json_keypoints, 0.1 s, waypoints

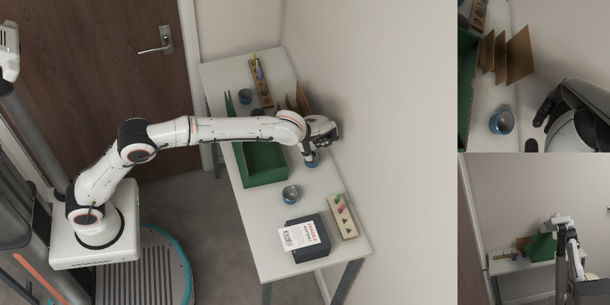R 814 87 127, 27 -22 -94, 55 83 -3, 10, tips 24 44 154, 25 89 156, 9 61 105, -14 57 94, -30 55 84. Base. Camera 470 -794 1541, 3 55 -84, 99 -12 -4
{"arm": {"points": [781.2, 113.2, 239.3, 805.8, 74.3, 127.4, 822.4, 99.5, 126.4], "thumb": [24.0, 43.7, 154.5], "index": [24.9, 89.1, 156.3], "middle": [9.1, 61.4, 105.4], "ring": [-14.3, 57.1, 93.7], "little": [-30.3, 55.3, 84.2]}, "base": [0.0, 0.0, 0.000]}

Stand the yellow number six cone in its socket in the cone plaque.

{"arm": {"points": [770.0, 189.7, 244.1, 787.1, 147.1, 132.2, 804.2, 172.6, 129.4], "thumb": [24.5, 42.9, 154.5], "index": [25.5, 88.6, 156.2], "middle": [9.0, 61.4, 105.1], "ring": [-14.6, 57.4, 92.8], "little": [-29.9, 55.2, 84.3]}}
